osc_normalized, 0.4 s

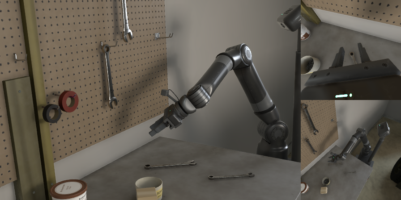R 435 552 162, 77 22 -59, 36 -93 13, 43. Camera -158 1784 619, 42 -87 -24, -90 -43 -5

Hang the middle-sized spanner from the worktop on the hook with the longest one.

[-0.222, -0.133, -0.393, -0.035, 0.363, 0.174, 0.22]
